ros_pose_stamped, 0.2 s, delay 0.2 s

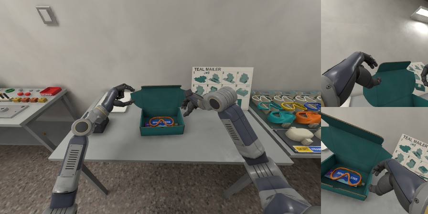R 566 -147 153, 16 32 -93, 99 -8 14, 36, tips 14 21 125, 24 72 125, 6 72 125, -10 40 66, -21 39 60. L 588 118 239, 55 -78 -31, -54 -5 -84, 36, tips 15 -21 125, 24 -72 125, 7 -73 125, -10 -40 66, -21 -39 60. Base. Head -2 38. Camera 119 -3 539, 78 -3 -62, -4 -100 0
right_pose: {position: {x: 0.5662, y: -0.1469, z: 0.1529}, orientation: {x: -0.715, y: -0.675, z: -0.172, w: 0.065}}
right_gripper: {position: 0.0362}
right_thumb: {thumb_x: 0.0144, thumb_y: 0.0211, thumb_z: 0.1246}
right_index: {index_x: 0.0236, index_y: 0.0723, index_z: 0.1255}
right_middle: {middle_x: 0.0060, middle_y: 0.0722, middle_z: 0.1254}
right_ring: {ring_x: -0.0098, ring_y: 0.0402, ring_z: 0.0660}
right_little: {little_x: -0.0214, little_y: 0.0387, little_z: 0.0598}
left_pose: {position: {x: 0.5883, y: 0.1178, z: 0.2393}, orientation: {x: -0.424, y: 0.689, z: -0.586, w: 0.038}}
left_gripper: {position: 0.0361}
left_thumb: {thumb_x: 0.0152, thumb_y: -0.0211, thumb_z: 0.1245}
left_index: {index_x: 0.0237, index_y: -0.0720, index_z: 0.1253}
left_middle: {middle_x: 0.0067, middle_y: -0.0726, middle_z: 0.1251}
left_ring: {ring_x: -0.0099, ring_y: -0.0400, ring_z: 0.0660}
left_little: {little_x: -0.0210, little_y: -0.0387, little_z: 0.0597}
base: {forward: 0.0000, left: 0.0000, turn_left: 0.000}
head: {pan: -0.039, tilt: 0.672}

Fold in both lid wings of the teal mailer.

right_pose: {position: {x: 0.5915, y: -0.1800, z: 0.1781}, orientation: {x: -0.723, y: -0.647, z: -0.212, w: 0.114}}
right_gripper: {position: 0.0360}
right_thumb: {thumb_x: 0.0145, thumb_y: 0.0208, thumb_z: 0.1245}
right_index: {index_x: 0.0236, index_y: 0.0723, index_z: 0.1254}
right_middle: {middle_x: 0.0052, middle_y: 0.0722, middle_z: 0.1254}
right_ring: {ring_x: -0.0098, ring_y: 0.0402, ring_z: 0.0652}
right_little: {little_x: -0.0212, little_y: 0.0387, little_z: 0.0599}
left_pose: {position: {x: 0.5968, y: 0.1428, z: 0.2386}, orientation: {x: -0.522, y: 0.669, z: -0.527, w: -0.045}}
left_gripper: {position: 0.0360}
left_thumb: {thumb_x: 0.0151, thumb_y: -0.0211, thumb_z: 0.1245}
left_index: {index_x: 0.0233, index_y: -0.0717, index_z: 0.1252}
left_middle: {middle_x: 0.0068, middle_y: -0.0727, middle_z: 0.1251}
left_ring: {ring_x: -0.0100, ring_y: -0.0400, ring_z: 0.0655}
left_little: {little_x: -0.0207, little_y: -0.0386, little_z: 0.0597}
base: {forward: 0.0003, left: 0.0002, turn_left: 0.000}
